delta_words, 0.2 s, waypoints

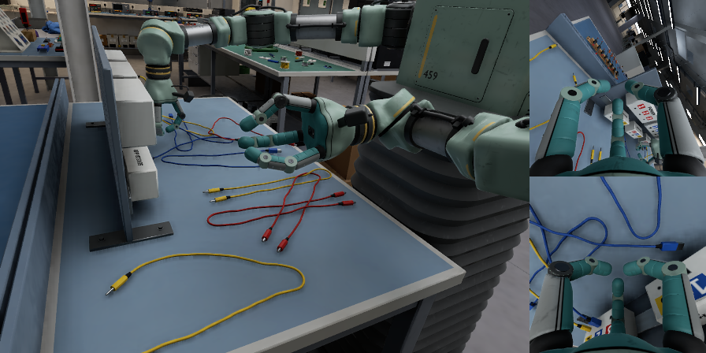R -256 334 872, 0 100 0, -79 0 -61, 21, tips 0 -19 133, 16 9 132, -16 9 132. L -6 169 439, -95 10 -30, -10 -99 -3, 26, tips 0 21 147, 18 -11 147, -19 -11 147. Base. Camera 384, 4 46 89, 100 -8 0

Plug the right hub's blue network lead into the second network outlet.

R right 3 down 5 near 3 close 1t500500500i501500500m501500500 L right 0 tipaway 0 open 1i500500500m500500500 B500500500
